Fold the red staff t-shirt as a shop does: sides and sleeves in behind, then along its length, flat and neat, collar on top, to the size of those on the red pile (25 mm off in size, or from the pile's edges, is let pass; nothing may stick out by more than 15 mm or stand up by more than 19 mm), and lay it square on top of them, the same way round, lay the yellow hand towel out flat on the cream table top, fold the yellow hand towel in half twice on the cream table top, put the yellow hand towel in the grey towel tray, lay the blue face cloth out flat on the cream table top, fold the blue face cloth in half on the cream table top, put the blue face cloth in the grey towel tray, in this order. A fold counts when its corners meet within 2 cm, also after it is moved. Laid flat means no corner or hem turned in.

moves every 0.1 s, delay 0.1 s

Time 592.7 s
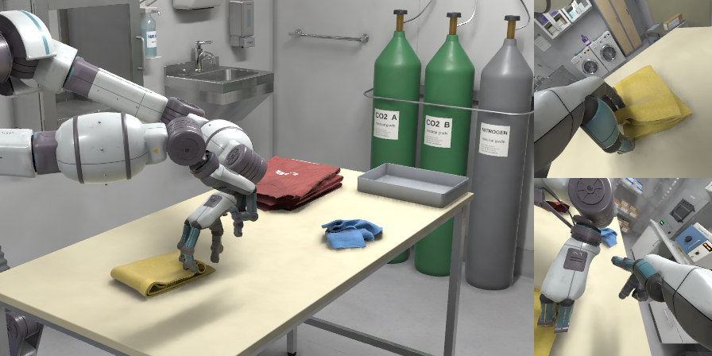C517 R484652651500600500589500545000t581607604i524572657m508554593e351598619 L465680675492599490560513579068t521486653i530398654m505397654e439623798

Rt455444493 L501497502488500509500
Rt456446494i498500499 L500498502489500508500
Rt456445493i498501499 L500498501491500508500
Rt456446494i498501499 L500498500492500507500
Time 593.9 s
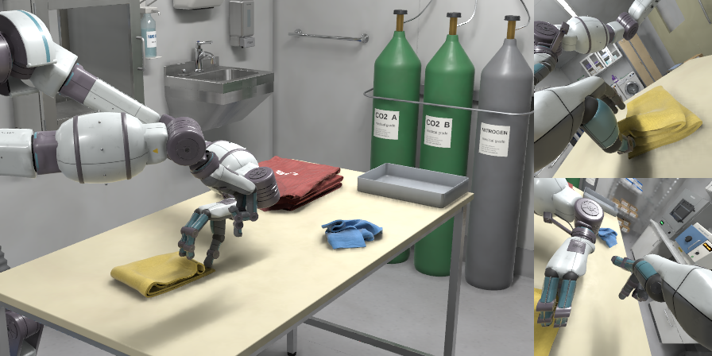C517 R484652651500600500589500545000t581608604i524571657m508554593e351598619 L462677673466583455551556565068t521486653i530398654m505397654e431637800

Rt454445493 L496499495
Rt454444492 L497500496
Rt454445493i500501500 L497501496
Rt452443492 L497501496
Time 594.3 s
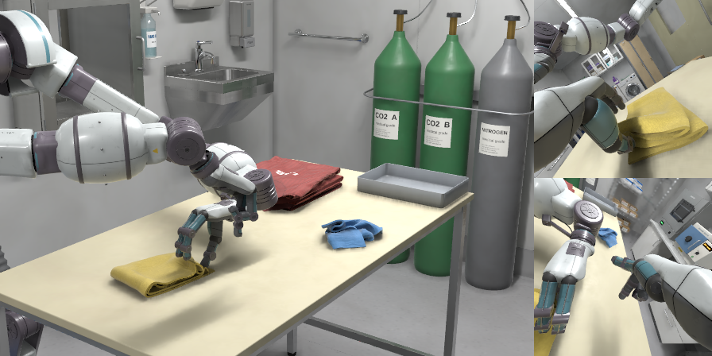C517 R484652651500600500589500545000t581608604i524571657m508554593e351598619 L461677671465582454550558565068t521486653i530398654m505397654e431638799

Rt452443492 L498500497
Rt453445493 L499499498
Rt453445493 L500497498
Rt453445493 L501495499
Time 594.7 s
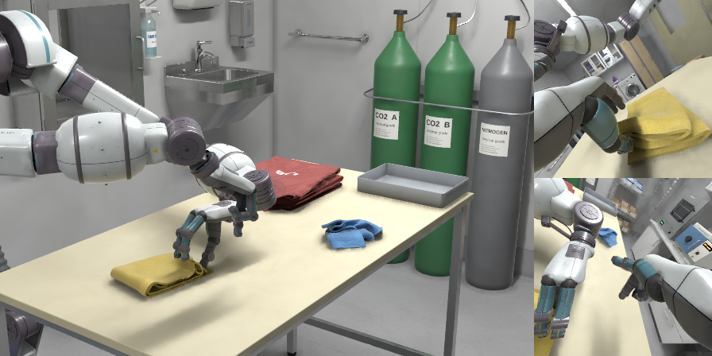C517 R484652651500600500589500545000t581607604i524571657m508554593e351598619 L460677670465582454550557565068t521486653i530398654m505397654e431638798

Rt452443492 L501494499
Rt453444492 L501495499
Rt453444493 L502495500
Rt453444492 L503494501
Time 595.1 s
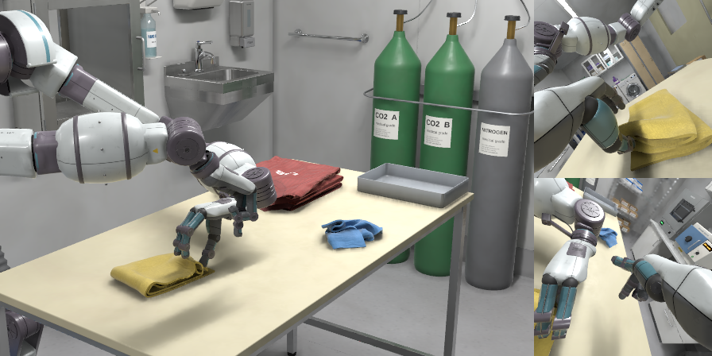C517 R484652651500600500589500545000t581607604i524571657m508554593e351598619 L460675669465582454550557565068t521486653i530398654m505397654e431638798

Rt453445493 L503494501
Rt453445493 L502495501
Rt451443491 L502496502
Rt453444493 L503496502e503495503
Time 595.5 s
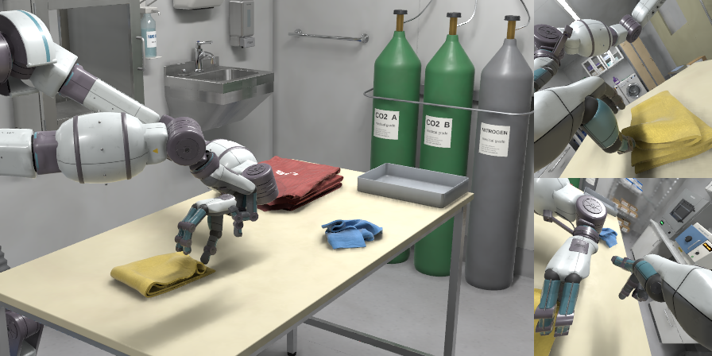C517 R484652651500600500589500545000t581607604i524571657m508554593e351598619 L461672670465582454550557565068t521486653i530398654m505397654e432637798

Rt453445493 L502496502
Rt452445493
Rt453445493 L500500500
Rt453444489
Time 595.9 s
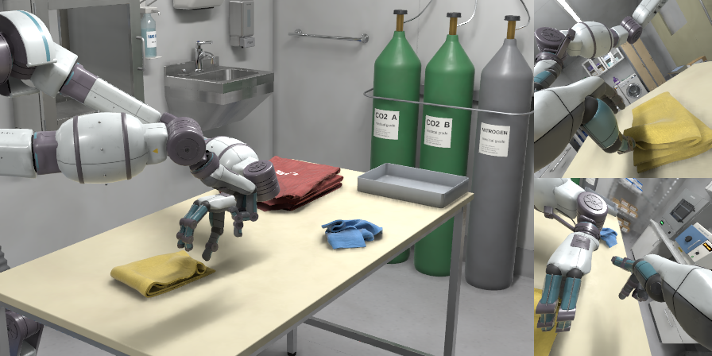C517 R484652651500600500589500545000t579606606i524571657m508554593e351598619 L462671671465582454550558565068t521486653i530398654m505397654e433635799

Rt459448486i500500499
Rt459447484i499500499 Li500501500m500501500
R500500500500501501500t460448488 Lt500496500i500504500m500504500
R500501500500503501500t457446492 L499499501t500495500i500505500m500505500
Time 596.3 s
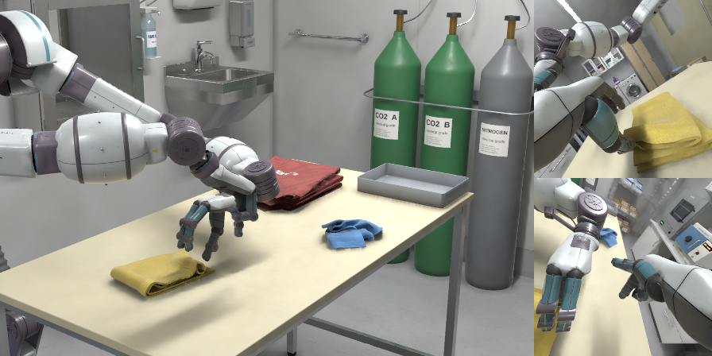C517 R484652651500600500589500545000t580607605i524572657m508554593e351598619 L462671670465582454550558565068t521486653i530398654m505397654e433635799

R500502501499505502500t454444492i498500499 L497498501i500505500m500505500
R500504501498507504500t455445493 L496497502t500496500i500505500m500505500
R500503501499509505500t455445493i499500499 L496496502t500496500i500505500m500505500
R500504500499510505500t455445493i499501499 L497496502501500500500t500496500i500505500m500505500
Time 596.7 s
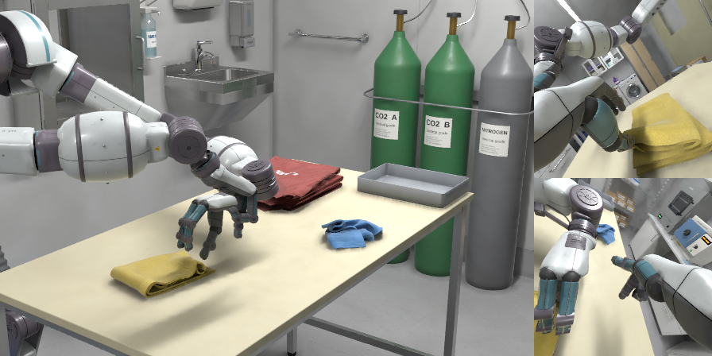C517 R484653651496600499592504538000t581608604i524572657m508554593e352597619 L461670671465582454550557565057t521481653i530404654m506404655e432635800

R500505501498510505500t453444492 L496497501t500496500i500504500m500505500
R500505501498509505500t453443492 L495497501t500496500i500504500m500505500
R500504501499509504500t454445493 L495497502t500496500i500504500m500505500
R500504501499510504500t454445493 L496496502t500495500i500504500m500505500
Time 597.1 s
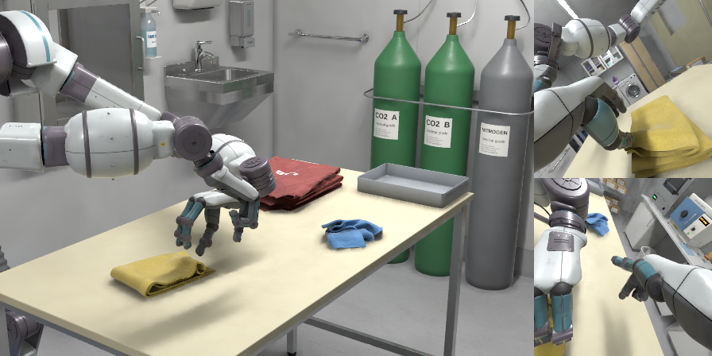C517 R483655651487599498597513523000t581607604i524571657m508554593e355595622 L459668672465582455550557565045t521476653i530411654m506411655e432635802

R499505500498510505500t454445492 L496496501t500495500i500504500m500505500
R499505501499510505500t454445493e508492506 L495497501t500495500i500504500m500505500
R500506501499510505500t452443492i500501500 L495498501501500500500t500495500i500504500m500505500
R500505501499509505500t452443492 L495498501t500495500i500504500m500505500
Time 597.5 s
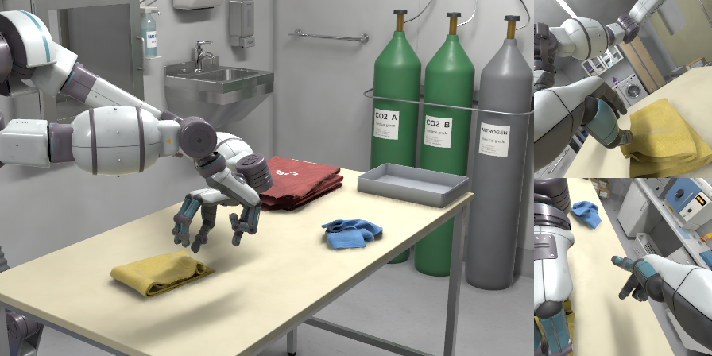C517 R483657652481598499598519509000t581608604i524571657m508554593e357593624 L457667672465582455550557565034t522471654i530415654m506417655e432635804

R499505501499509505500t454445493 L496498501t500495500i500504500m500505500
R499505501499509505500t453444492 L496499502t500495500i500504500m500505500
R499505502500507504500t453445493 L496499501t500494500i500504500m500505500
R499505502500506503500t452443491 L496500501t500494500i500504500m500505500
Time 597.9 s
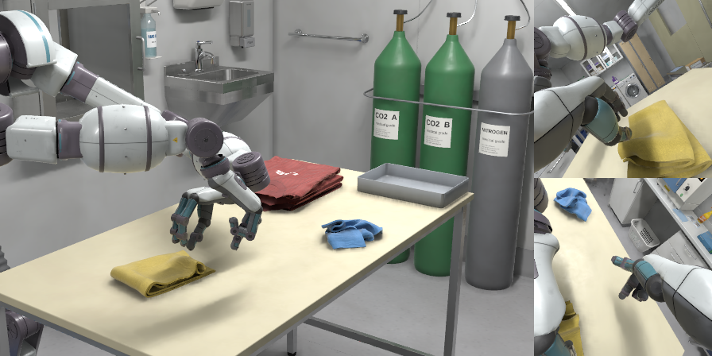C517 R482659652473596502596527495000t581607604i524571657m508554593e360592627 L455666673465583456550556566023t522465654i530420654m506423655e432635805

R498505501500506503500t452443492 L496501501t500494500i500504500m500505500
R498505502501506503500t453445493 L496501500500500499500t500494500i500504500
R498505502501506503500t453445493 L496501500t500495500i500504500
R498504502500505503500t453445493 L496502500501500500500i500504500
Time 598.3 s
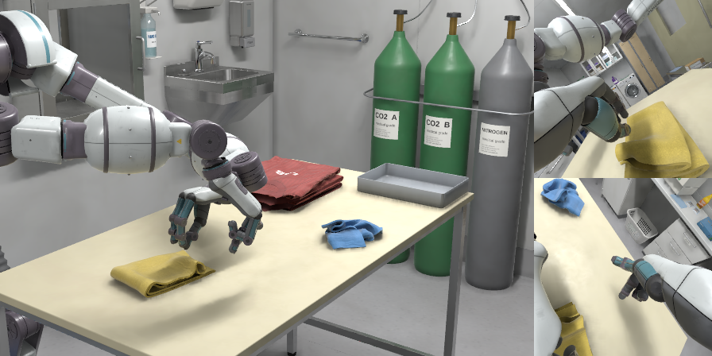C517 R481662653469595505594531487000t581607604i524571657m508554593e362592629 L454666673466583456551556566010t522458654i530425654m506429655e432635806

R498504502500504503500t451443492 L497502500t500496499i500502500m500501500
R498504503501504503500t453444492 L497501500t499499500i500502500
R497505503501505503500t455446490 L497502500
R498504502501505502500t458446485i500500499 L497502500
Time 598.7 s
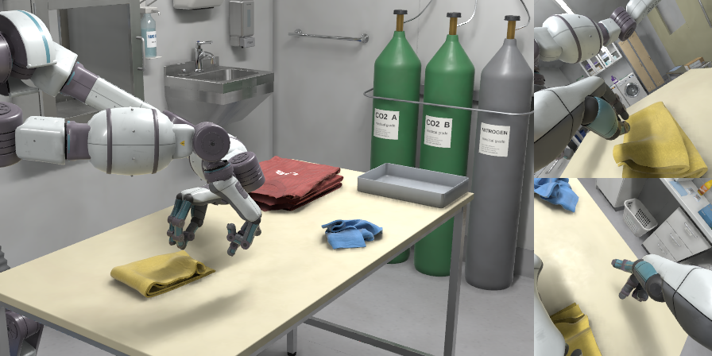C517 R480664654465593508591536480000t575605610i524572657m508554593e363593631 L452667673466583457551555566003t522453653i530429655m506430655e431635807

R498504502501504502500t461449486i499500499 L497501500m500499500
R497504503501504502500t460447484 L497501500
R497504503500504503500t460448487 L497502500
R498504503500504503500t457446491i498500499 L497502500500500499500
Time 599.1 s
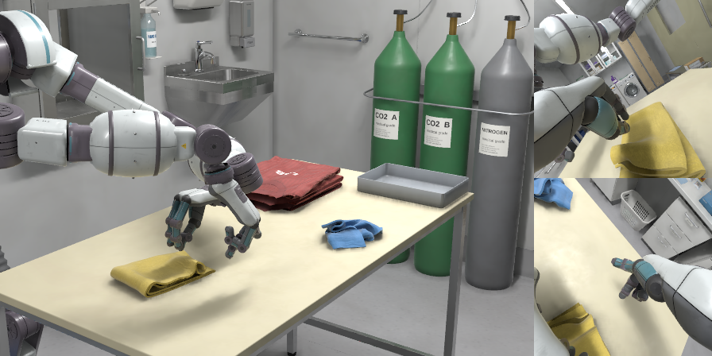C517 R479665655463592512588539475000t580607605i524572657m508554593e364594632 L451668673466583457551555566004t521454654i530430655m506430655e431636808

R498504503501504502500t455444492i498500499 L497501500
R497505502501504502500t454444492i498500499 L497501500
R497504502501504502500t456445493 L496502500
R497504503501504502500t456446493 L497502500
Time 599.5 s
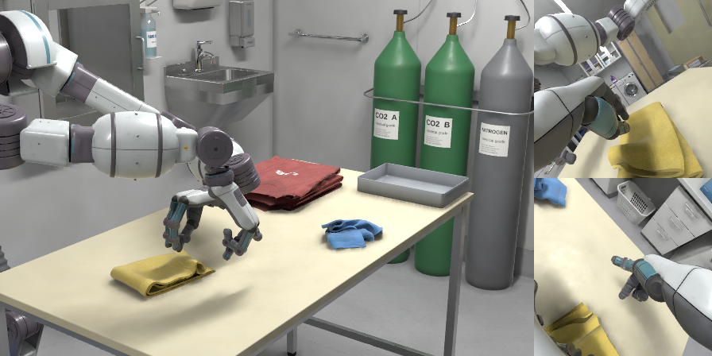C517 R478667657460590516585543469000t581608604i524571657m508554593e365595634 L449669673467584457551555566004t521454654i530430655m506429655e430636808

R497504503501504502500t455445493i499501499 L497502500501500500500
R497504503501503502500t453444492 L497502500e502497501
R498504503501503502500t455445492 L497502499
R498504503501504503500t454445493 L497502500
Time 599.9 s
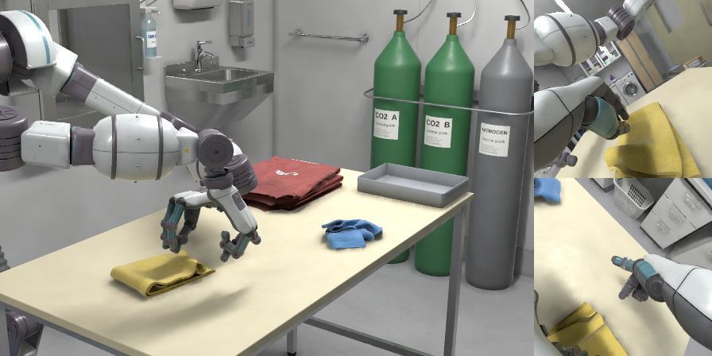C517 R476669658458589520582546465000t581608604i524571657m508554593e365596635 L448670673467584457551554567004t521454654i530430654m506429655e431636809

R498504503501504503500t455445492 L497502500
R497504503501504502500t454445493 L498502500
R497504503500503502500t454445493e501498501 L497501500
R497503502500503502500t452443491 L497501499
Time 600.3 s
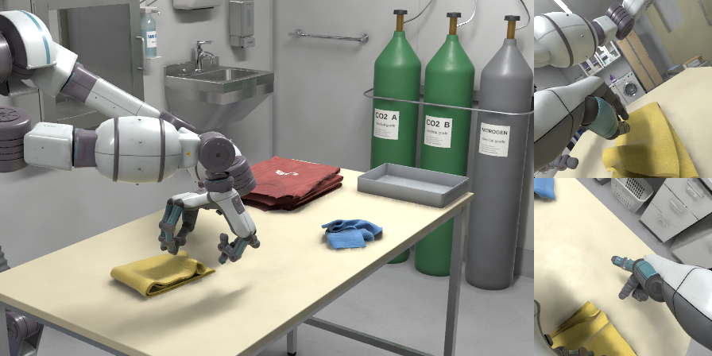C517 R475670660457587523578549462000t581608604i524571657m508554593e365597636 L447670673467584457551554567004t521454654i530430654m506429655e430636809

R498503503501504502500t454445493i500501500 L497502500
R497504503501504502500t454445493 L498503500
R497504503501503502500t454444492 L498503500
R498503502501503502500t453445493 L497502500501500499500
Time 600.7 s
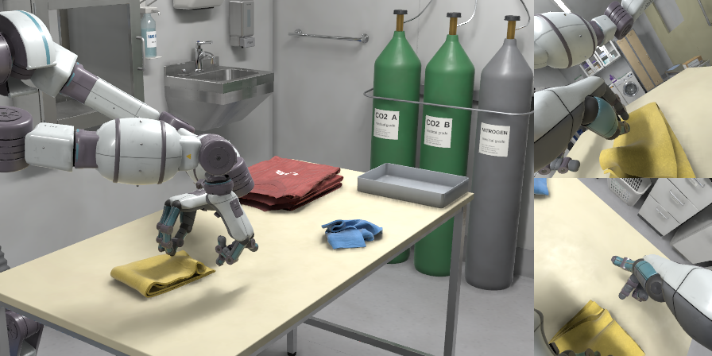C517 R474672661455585526574552458000t581608604i524571657m508554593e366597636 L446671673467584457551554567004t521454654i530430654m506429655e430637810

R497504503501504502500t452443492 L497502500
R497504503501504502500t452443492 L498501500
R497504502501503502500t453445493 L497502500
R498504502501503502500t453444492 L497502499
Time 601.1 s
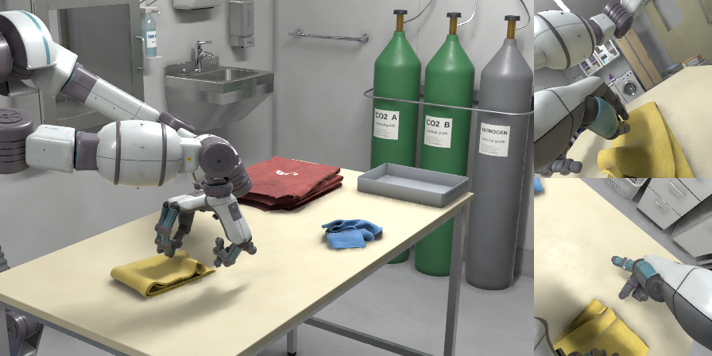C517 R473674662454584530570555455000t581607604i524571657m508554593e366598637 L445672673468585458552553567004t521454654i530430654m506429655e430637810

R498504503501503502500t453445493 L497502499
R497503503501503501500t451443491
R498502502t451443492 L499501500
Rt453445493
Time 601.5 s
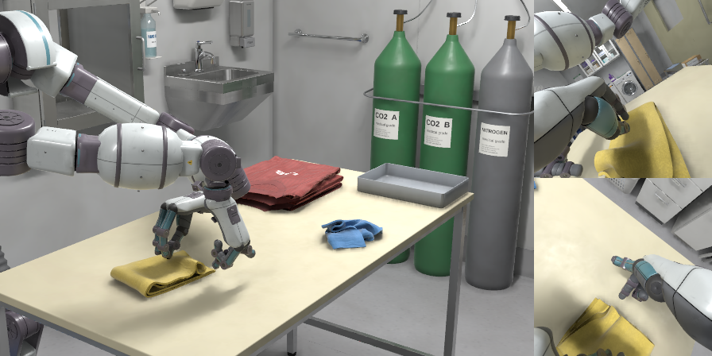C517 R472675664454582533567557453000t581607604i524571657m508554593e366599638 L444673672467585458552553567004t521454654i530430654m506429655e429637810

Rt456446490
Rt460447486i500500499
Rt459448488i499500499
Rt454444490i499500499 L500501500
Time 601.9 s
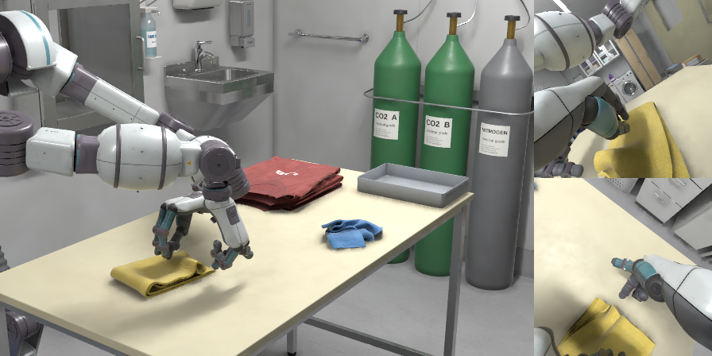C517 R471675664454582534567557453000t580607605i524572657m508554593e366599637 L443673672467585458552553567004t521454654i530430654m506429655e429638810

Rt456446493 L499503500
Rt455445493 L499504500
Rt455445493 L499505499
Rt453443492 L499505499
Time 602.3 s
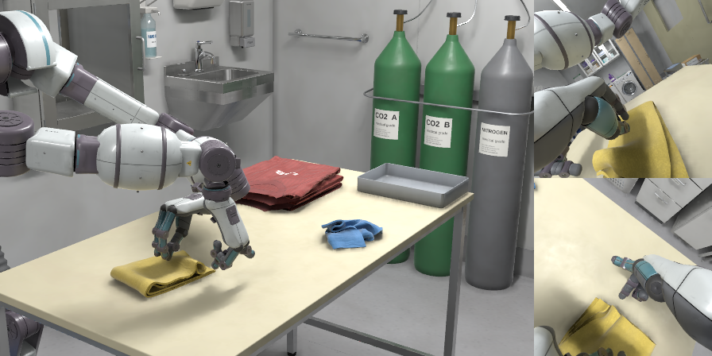C517 R471675664454582534567557453000t581608604i524572657m508554593e366599637 L443674672467585458552553567004t521454654i530430654m506429655e429638810

Rt453443491 L499506500
Rt454445493 L499506500
Rt454445492 L499506499
Rt454445493 L499506499
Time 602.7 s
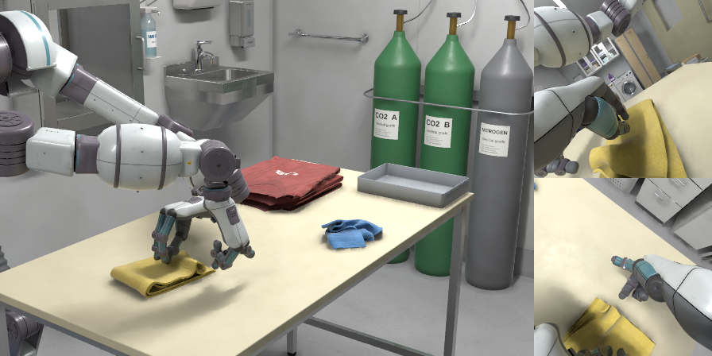C517 R471675664454582534567557453000t581608604i524572657m508554593e366599637 L443677672467585458552553567004t521454654i530430654m506429655e428639810

Rt454445493i499501499 L499506500
Rt452443491i500501499 L499506500
Rt454445493 L500505500
Rt453445493 L500505499
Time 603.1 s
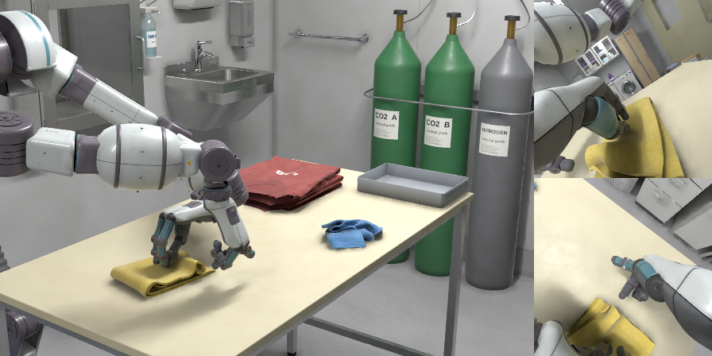C517 R471675664454582534567557453000t581607604i524572657m508554593e366599637 L442679672467585458552553567004t521454654i530430654m506429655e428640809

Rt453444492 L499506499e500499499
Rt453445493 L499506499t500500499
Rt452443492 L499505500
Rt451443492 L500500500t500502500
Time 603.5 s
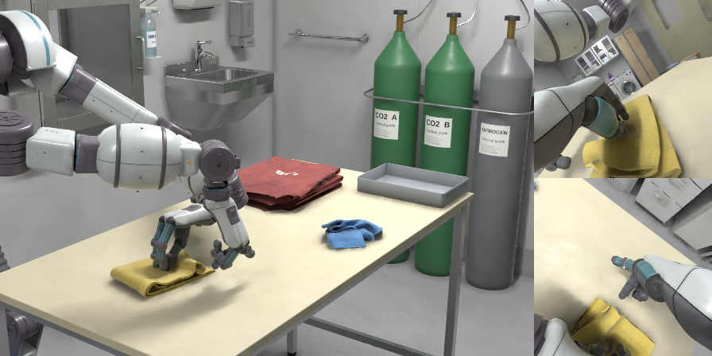C517 R471675664454582534567557452000t581607604i524572657m508554593e366599638 L442681672468585458552553567003t521453653i530430654m506429655e428640809

Rt453445493
Rt456446490 Lt501504501
Rt460448486
Rt459448488i499500499
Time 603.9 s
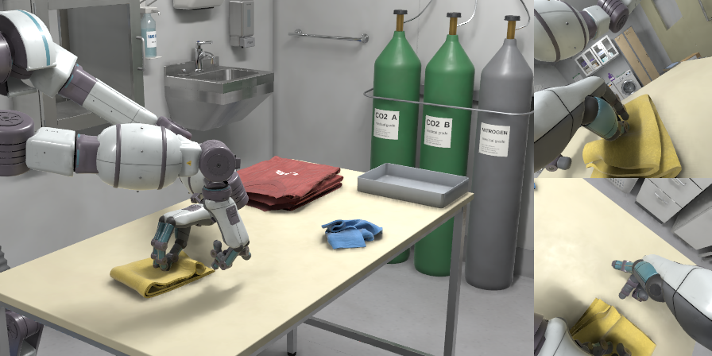C517 R471675664454582534567557453000t577605609i524572657m508554593e366599638 L442681672468585458552553567003t521453653i530430654m506429655e428640808

Rt455444490 Lt500503501
Rt456445492
R498501500t456446493 Lt500503501
R496502501t455445493 Lt500503501
R495503501t453443492
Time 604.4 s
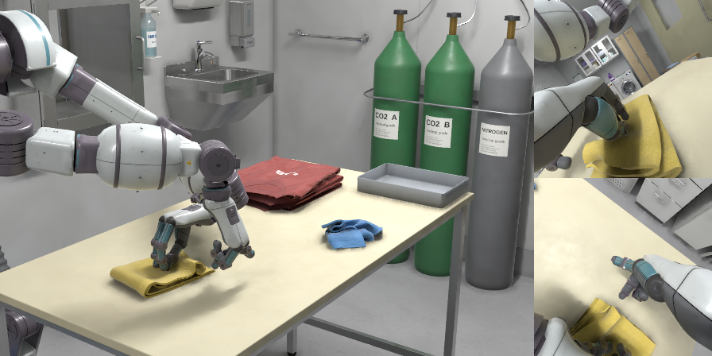C517 R471675664454582534567557453000t581608604i524571657m508554593e366599637 L442681672467585458552553567004t521454653i530430654m506429655e428640809

R495503501t453443492 Lt500503501
R496503502t455445493
R496502502t455445493
R496502503t454444492 Lt500503501
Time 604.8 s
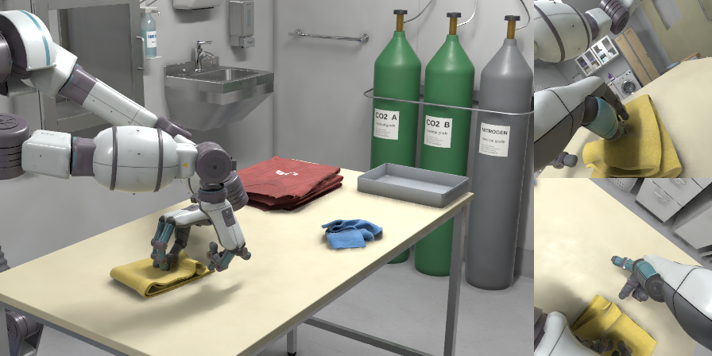C517 R469677664454582534567557452000t581608604i524571657m508554593e364600635 L442681672467585458552553567004t521454653i530430654m506429655e428640809

R495502502t452443492
R495503502t452443491i499501499 Lt500504501
R496503502500500501500t454445493i500501500
R496503503t452443492
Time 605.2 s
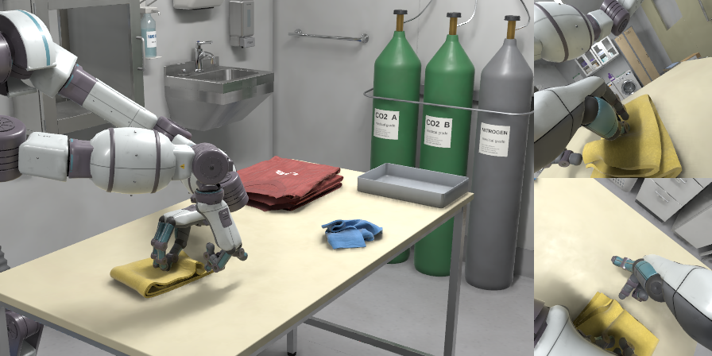C517 R466678665454582534567557452000t581607604i524571657m508554593e362601633 L442681672467585458552553567004t521454653i530430654m506429655e428640809

R496502503t453445493
R496502503t452443492
R496501503t451444493i500500499
R495502503t453446494i500499499
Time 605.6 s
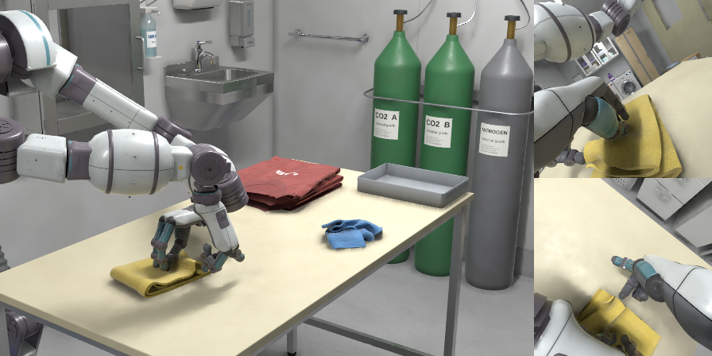C517 R465678666453582533567558452000t581607604i524571657m508554593e362602633 L442681672467585458552553567004t521454653i530430654m506429655e428640809

R495502503t454448493i500498499
R496502504t456449488
R496501503t458450487i501497499
R496501503t460453488
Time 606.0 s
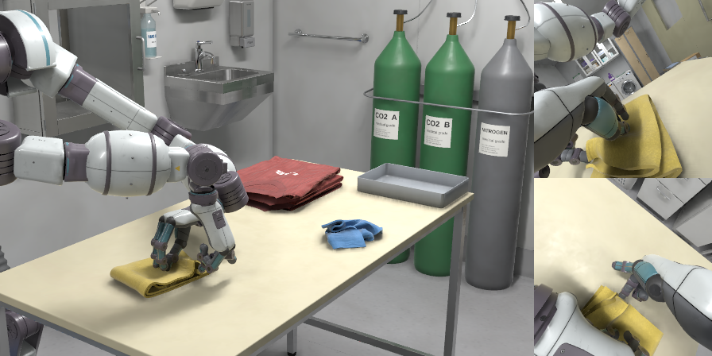C517 R463679668453582533567558452000t573604613i524571657m508554593e360603631 L442681672467585458552553567004t521454653i530430654m506429655e428640809

R496501504t460453488i501496499
R496501504t458452488
R497501503t460454489
Rt460454489i501496499
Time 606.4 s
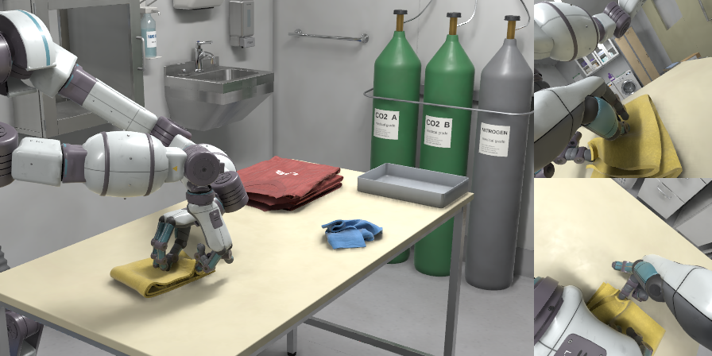C517 R461680670453582533567558452000t573604612i524571657m508554593e359603630 L442681672467585458552553567004t521454653i530430654m506429655e428640809

R500500501t458453488i501495499
Rt459455490
Rt459453488i501494499
Rt460455489
R501500501t458453488 Lt500503500
R501500502t460455490i501494499
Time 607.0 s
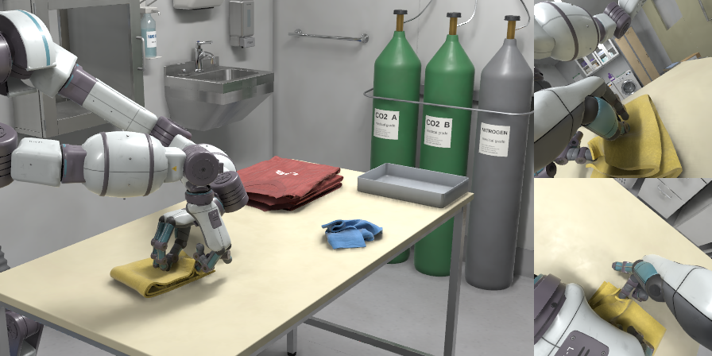C517 R461680670453582533566558452000t573604613i524570656m508554593e359603630 L442681672467585458552553567004t521454653i530430654m506429655e428640809

R502500503t460455490
R504500503t461455490i501494499
R504500504t458453488
R504500504t460454489 Lt500503501
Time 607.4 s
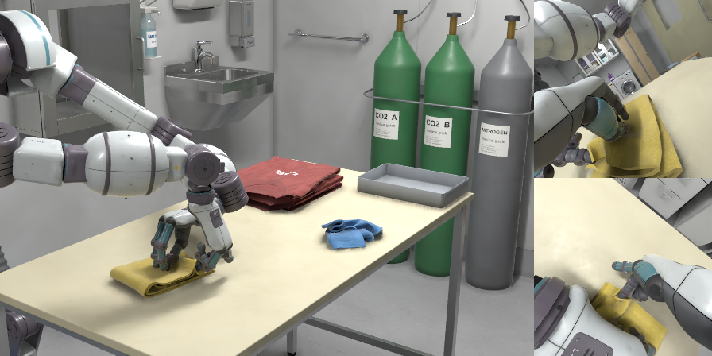C517 R462680671453582534566558453000t573604612i524570656m508554593e360603632 L442681672468585458552553567004t521455653i530430654m506429655e428640809

R504501504t458453488e504496503
R504500504t458453488i501495499e504496503
R504500504t460455490e503499504
R504500505t459453488
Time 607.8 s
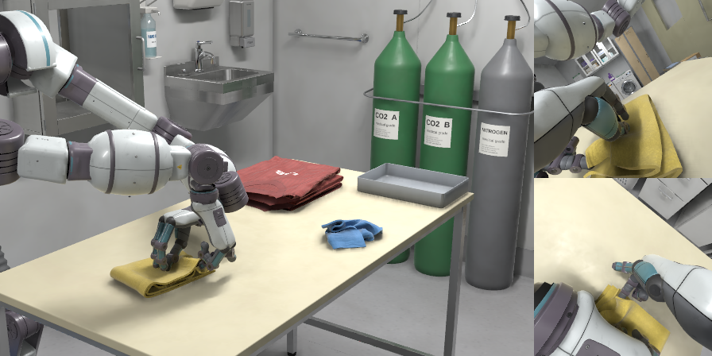C517 R463680673453582534566558452000t572603613i524570656m508554593e362602633 L442681672467585458552553567004t521455653i530430654m506429655e428641809

R504501505t460454489i501494499 Lt499502501
R504501504t458453488
R504501503t458453488
R504500504t459453488
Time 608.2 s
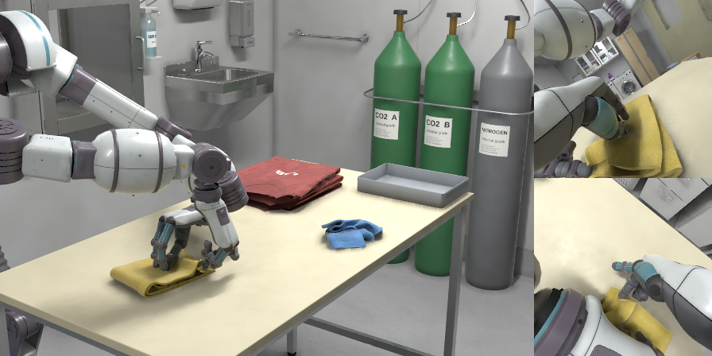C517 R465680675453582534566558453000t572603613i524571657m508554593e363603635 L442681672467585458552553567004t521454653i530430654m506429655e428641809

R504500505t461455489 Lt500503501
R504500504499500499500t460454489
R504500504t460454489
R504500504t460455490
